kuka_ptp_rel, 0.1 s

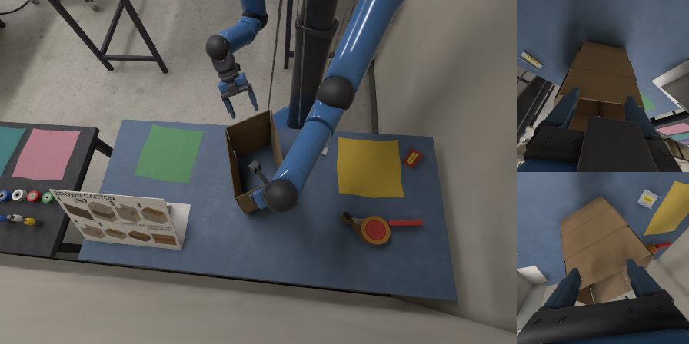R joints -3 -15 134 28 -93 -20, 394 -96 287, 35 48 -80, -56 80 23, 79. L joints -5 49 51 19 -110 58, 648 101 302, -21 -29 -93, 76 -65 4, 81. Torso joints 842. Base. Camera 833 208 1067, -29 -19 -94, -41 91 -6

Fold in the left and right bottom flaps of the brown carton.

R: PTP_REL {A1 -0.89, A2 -0.53, A3 0.60, A4 -1.60, A5 0.84, A6 -2.66}
L: PTP_REL {A1 -0.65, A2 0.02, A3 0.30, A4 -1.88, A5 0.15, A6 -0.57}
